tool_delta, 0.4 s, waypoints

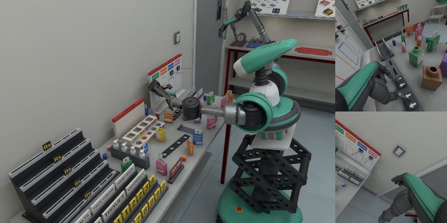R 401 438 1741, 0 100 0, -85 0 52, 96, tips 15 -12 123, 21 106 124, 4 106 125, -13 107 122, -28 104 102. L 18 808 1427, 28 94 -18, -55 0 -84, 25, tips 15 -19 125, 15 -74 125, 7 -44 74, -10 -40 66, -21 -39 60. Base. Camera 1675, -2 51 86, 100 3 0

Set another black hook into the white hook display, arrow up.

R500500500 L514498512502499493499t500501500i500501500m500500500r500500500l500500500 B500500500
